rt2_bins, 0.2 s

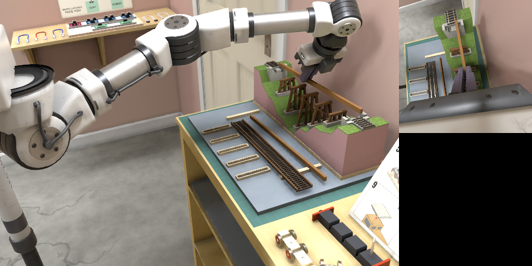R 915 158 155, 0 55 -83, 100 1 1, 5. Camera 343 -673 589, 26 82 -52, 94 -34 -7

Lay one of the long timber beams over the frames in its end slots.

0 128 128 123 128 128 128 255
